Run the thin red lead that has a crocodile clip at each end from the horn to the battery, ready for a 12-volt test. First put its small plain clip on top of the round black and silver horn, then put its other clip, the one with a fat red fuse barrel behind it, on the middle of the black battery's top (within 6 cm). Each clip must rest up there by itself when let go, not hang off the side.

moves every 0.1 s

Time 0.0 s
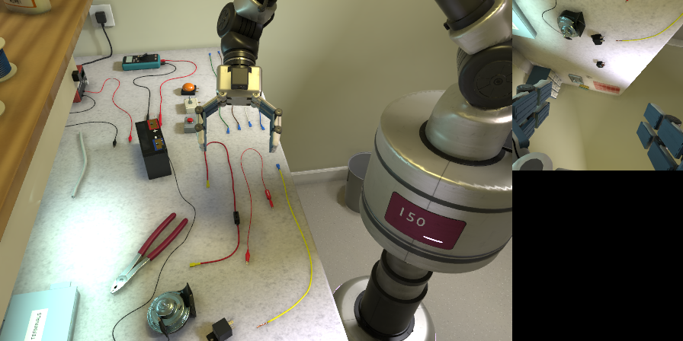C543 R492616393500556417600506504120e544518428

R500500500500500500460
R501508499500501500460
R503521497501503500460
R505536495502507499460
R505545493503510498460
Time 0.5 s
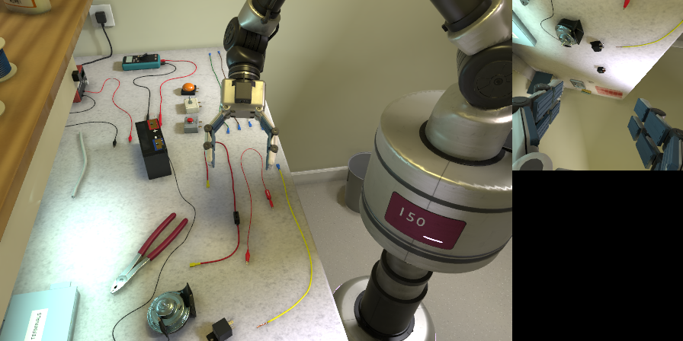C543 R493625391495558418600505498095e542520429

R506550493504513497460
R506552493505514497460
R506552493505515497500
R506552493505515497500
R505551494505514498500
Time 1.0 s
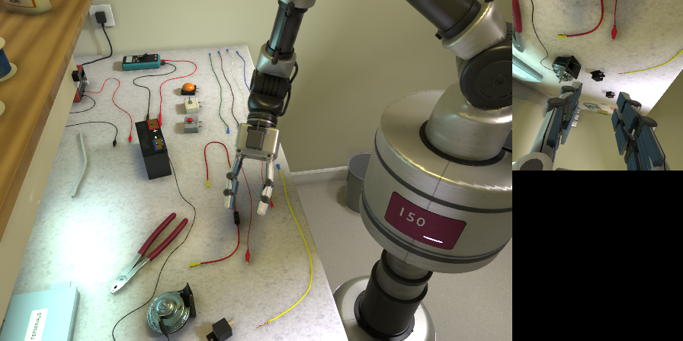C543 R496650388480564425597501475050e534530429

R505551495504513498500
R503545497503510498500
R502537498502506498500
R501524499
hold
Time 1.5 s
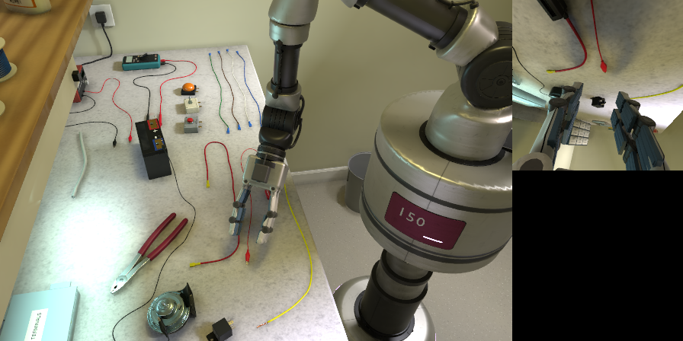C543 R497668386473567430593500464050e526543428

hold
hold
hold
R498511496500500500483
R496521492
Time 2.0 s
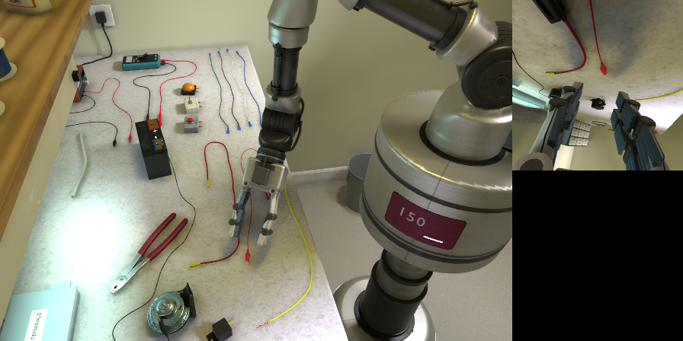C543 R497670386473567431593500464050e525545428

R496526490
R496522492
R498518496
R500514498
R500509499
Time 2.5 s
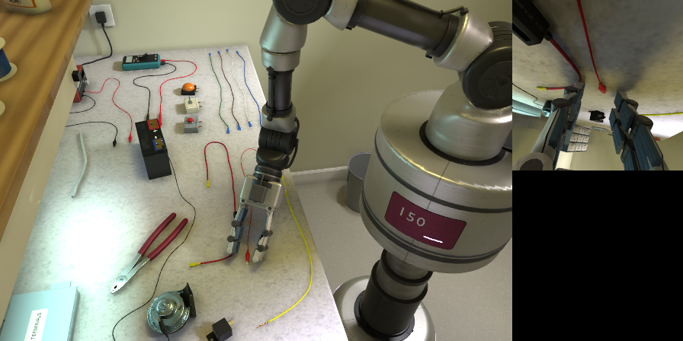C543 R495679383472566431593501464042e521555426

hold
R503505498500500499461
R504504498500500498500
hold
hold
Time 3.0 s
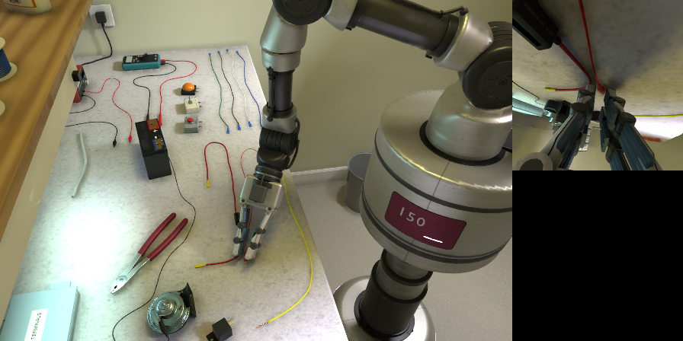C543 R495679383471566431593502463011e521555426

R503504498
hold
hold
hold
hold
hold
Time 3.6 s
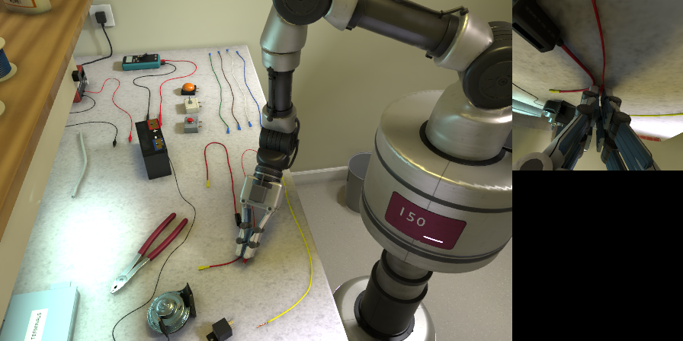C543 R496679383472566431593501463005e521555426

R501490499
R501475498
R498460496
R497455494
R492455490
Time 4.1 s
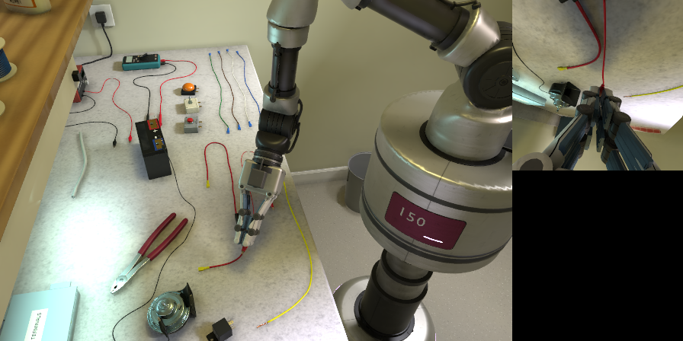C543 R495665381473567431593500463005e525543424

R489458487
R487464485
R488472486
R492483491
R496493496
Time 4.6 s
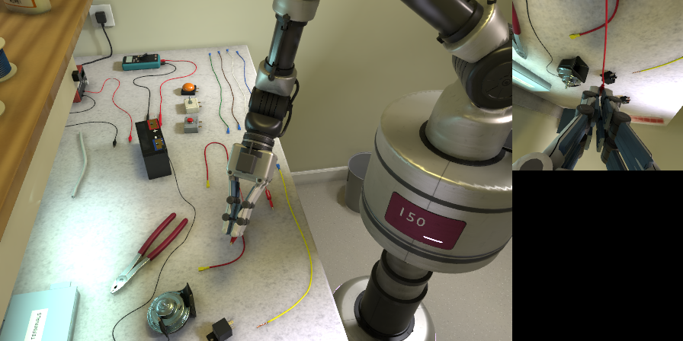C543 R490651376473567431593500464005e532530417

hold
hold
hold
hold
hold
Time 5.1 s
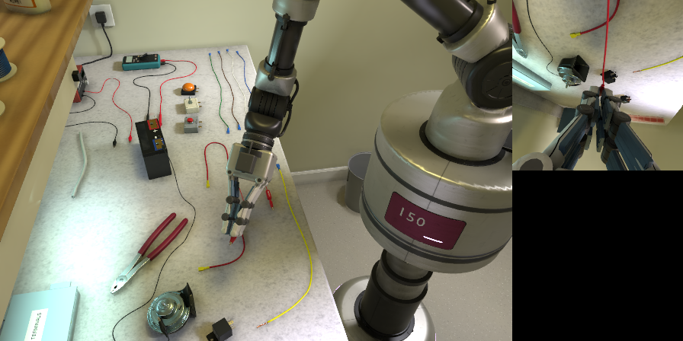C543 R490651376473567431593500464005e532530417

R490499488500498502500
R480497476500496504500
R471496465500493507500
R469496462499491509500
R469496461499490510500
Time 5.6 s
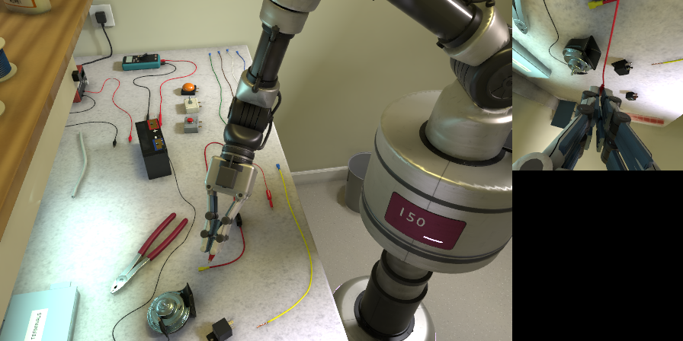C543 R479649362474564428596509473005e530532410

R469496461499490511500
R469503462499490511500
R471511464498491510500
R478523474498494508500
R486531484499496505500
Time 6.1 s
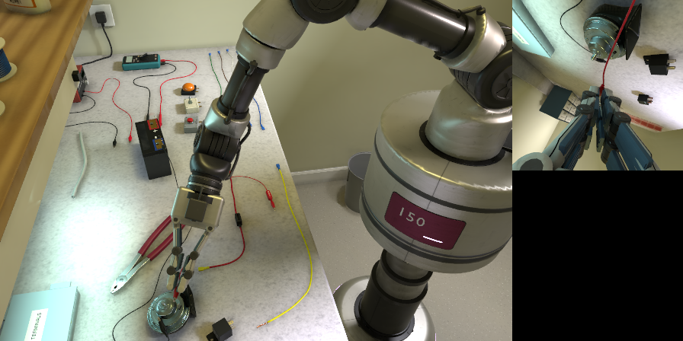C543 R466654346476559423597523487005e524544400

R494531494
R499524498
R500518500
R501514501500500501510
R500509501
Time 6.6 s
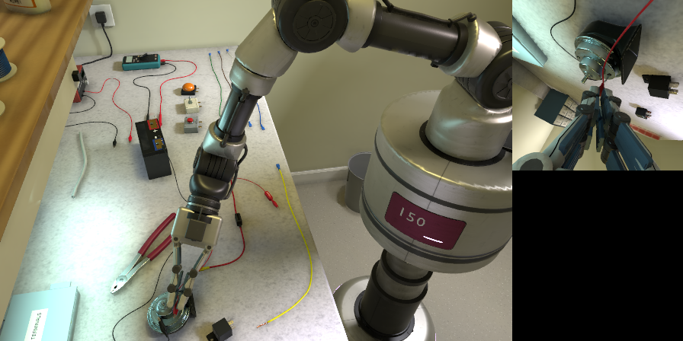C543 R465665345476558422596524488007e520554399

hold
hold
hold
hold
hold
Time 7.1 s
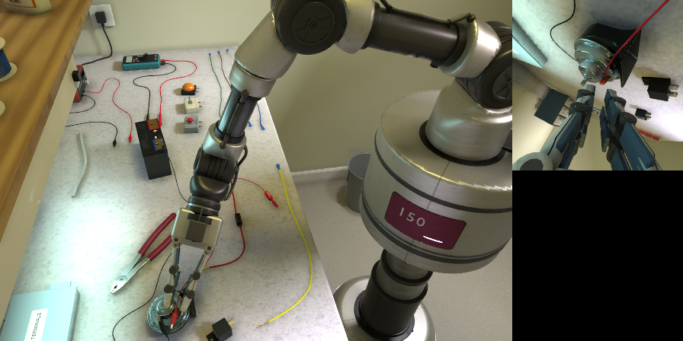C543 R465665345476558422596524488016e519555399

R500494500
R500487500500500500533
R500479500
R501475500
R500473500
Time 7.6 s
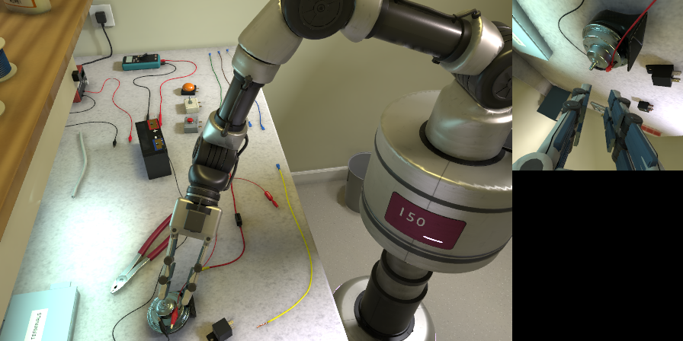C543 R465657345475558422596525488031e521549399

R500475500
R500484500
R500493499
hold
hold
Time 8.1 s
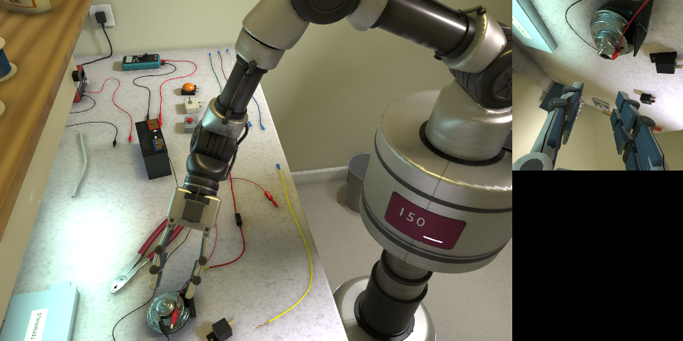C543 R465651345476558422596524488049e524544399

hold
R507501513505501499500
R514503525511502498500
R519503534516502498500
R520505534519501499500
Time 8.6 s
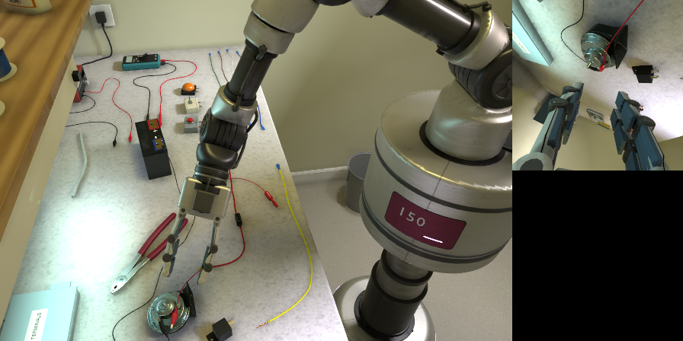C543 R471652354475569432596524489049e527538401

R518505533520500500500
R517505531521500501500
R516505529521499502500
R516505527521498502500
R515504526520497502500
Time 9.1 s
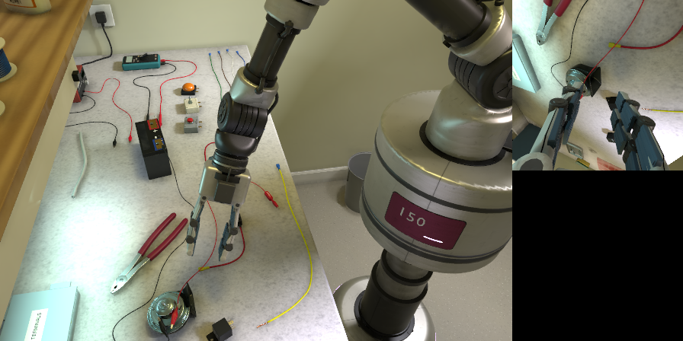C543 R478655368474587458596529500049e534527400

R515504527520497502500
R514503527520496503500
R514503526520496503500
R514503525520495504500
R514503525520495504500
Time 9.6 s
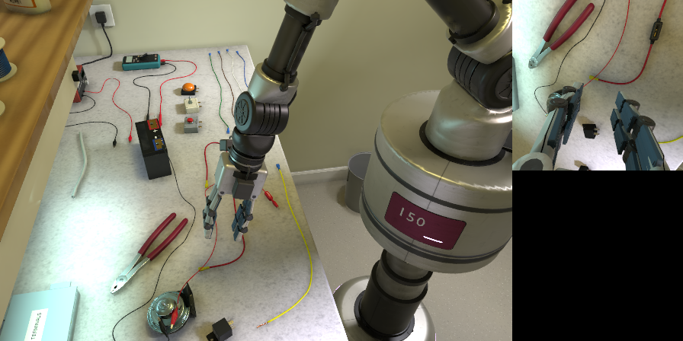C543 R485656381471595486594531516049e539521397

R514503525520495504500
R513503525519495504500
R514503525519494504500
R514503526519493504500
R514503526519493504500
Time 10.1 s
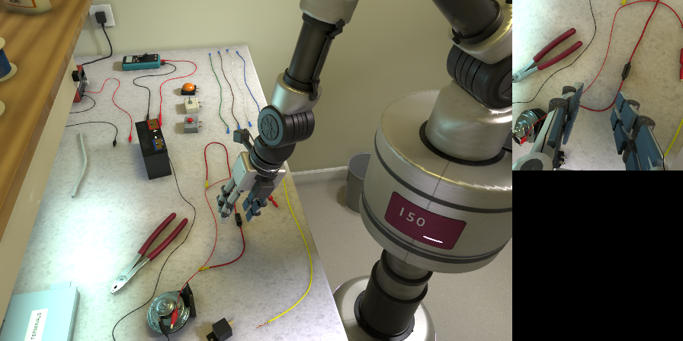C543 R491656393464593512589530535049e542520393

R513503526519493504500
R514504527519493503500
R514504527519492503500
R514505528519492503500
R514507528519492503500
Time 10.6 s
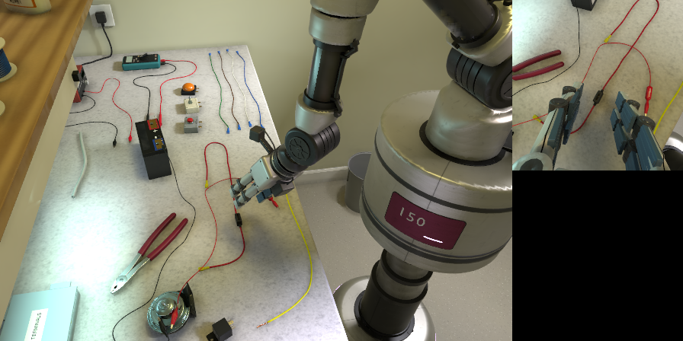C543 R498658406456583534582521554049e539523389

R515509530518492502500
R517511532518492501500
R518514536518493500500
R519516538517493500500
R518516536513496499500
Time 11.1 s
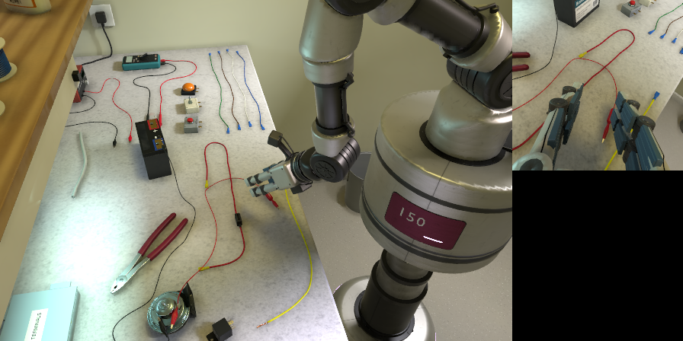C543 R506665423449570550573505568049e530536388

R516514529508499499500
R510509517504501499500
R505504507
hold
hold
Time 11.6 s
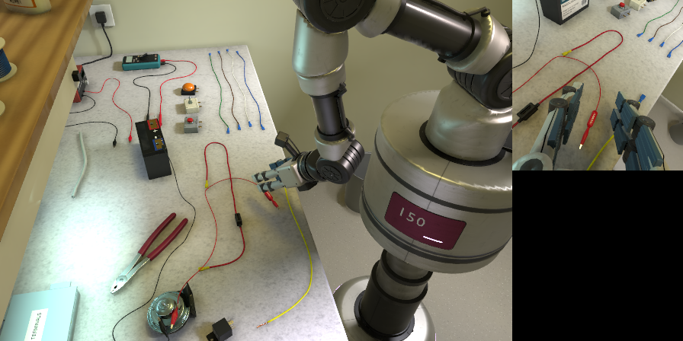C543 R509667429450568554574500568049e525543391

R500511500501500500484
R500522499
R501527499
R500523499
R501518500
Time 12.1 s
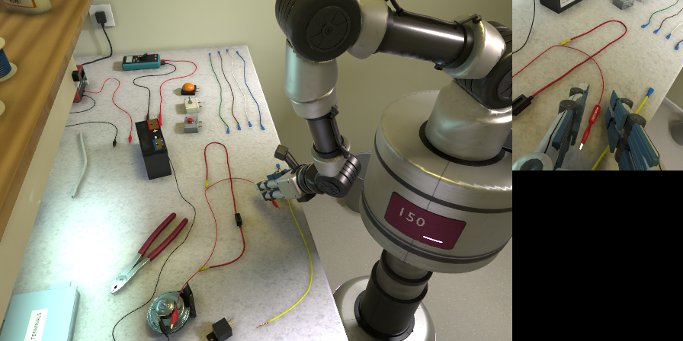C543 R509677429450567555574500568033e522553389

R501515500
R500509500
hold
R500501500499500499490
R500501500499500499490
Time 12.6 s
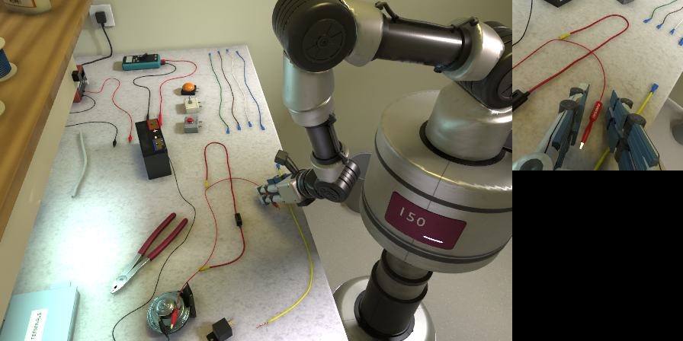C543 R510680429450568554574500568031e521557389

R500501500500500500490
R500501500500500500472
hold
hold
hold
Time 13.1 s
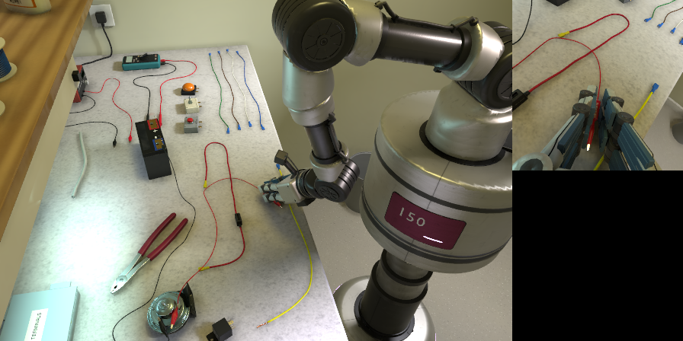C543 R509680429450568554574500568011e521557389

hold
hold
hold
R495485502
R488470504500498500500
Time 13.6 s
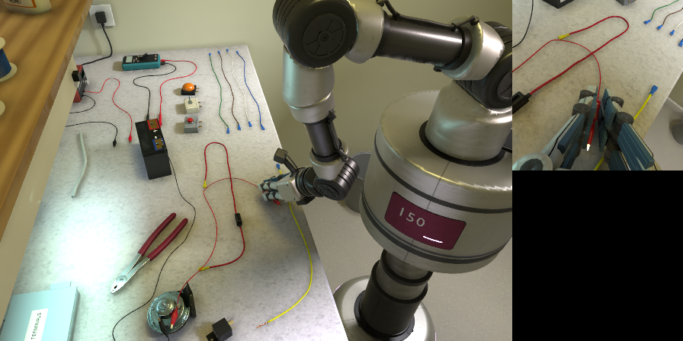C543 R508677429450568554574500568010e521555390

R478458508500493500500
R472457512500488501500
R466461514501483501500
R464467514501481501500
R462473514501479501500
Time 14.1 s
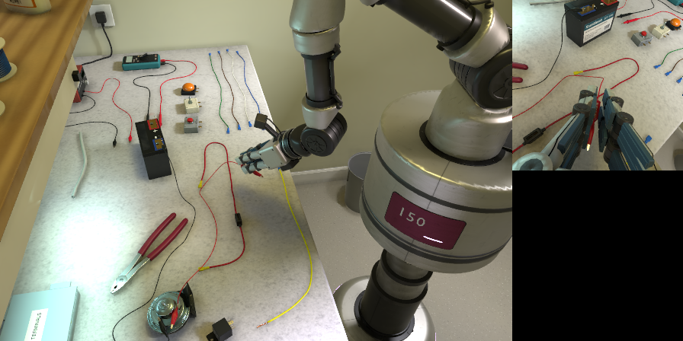C543 R494658434439567541556500583010e528534406

R463478514500479501500
R464481514500479501500
R465484513500479501500
R465486513500479501500
R466488513500479501500
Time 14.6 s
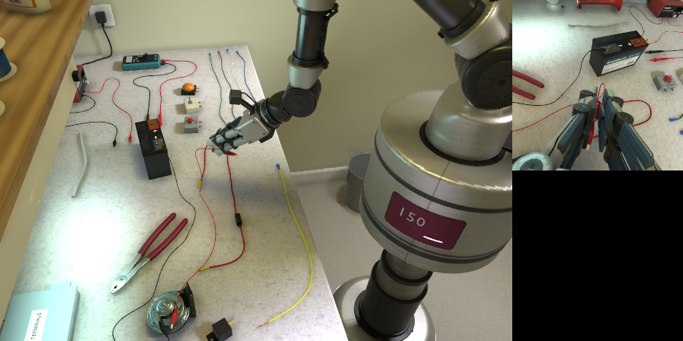C543 R477650441427566518524499597010e536527424

R465489514499479501500
R465491514499480501500
R465493514499480501500
R464495513500480501500
R462496514500479501500
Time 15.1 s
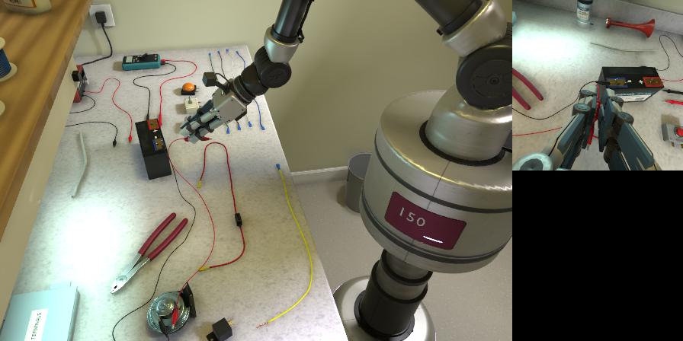C543 R459646448425565493490500599010e539528437

R461498515500480501500
R464501515499482501500
R465502514499484501500
R467504513499486501500
R467504512500487501500
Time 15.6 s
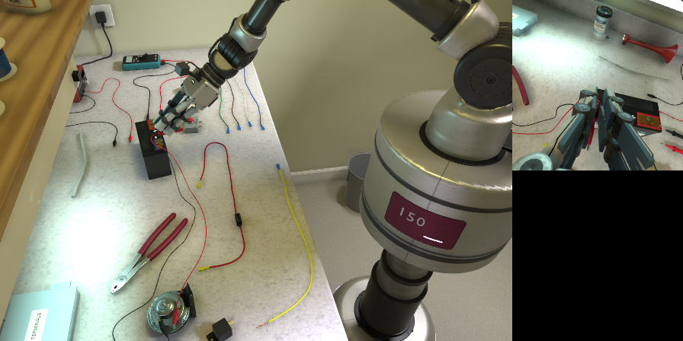C543 R442646455429564471462500593010e535541446

R468506512500488501500
R468505512500490501500
R470505512500493500500
R473504510500496500500
R482503506
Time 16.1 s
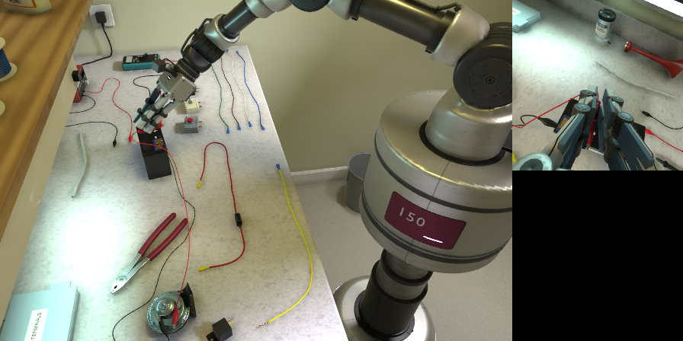C543 R428649460434565462450500587010e529559451

hold
hold
hold
R500500500
hold
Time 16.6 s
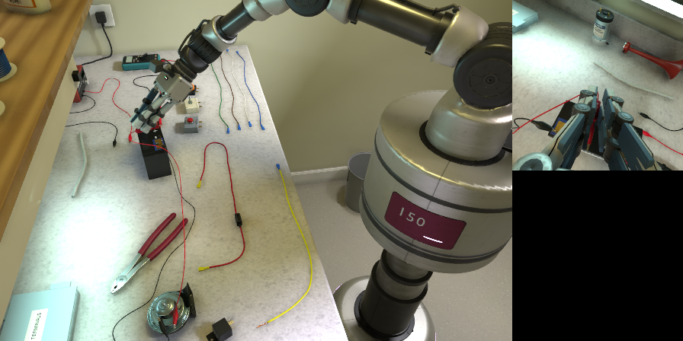C543 R427649460433564462450500587010e529561451

hold
hold
R500509500
R500517500
R500520500
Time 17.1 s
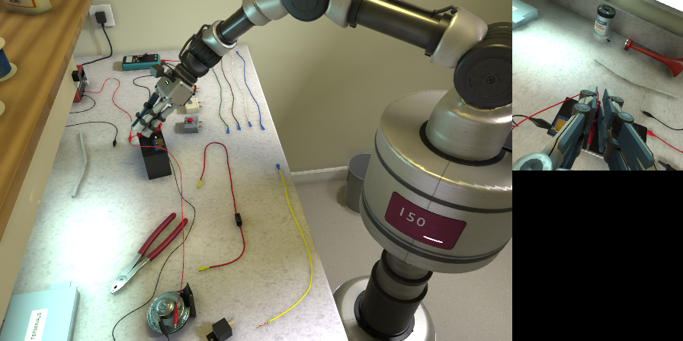C543 R427653460434564462450500587010e528564451

R499514501500500501513
R500508500
hold
hold
hold
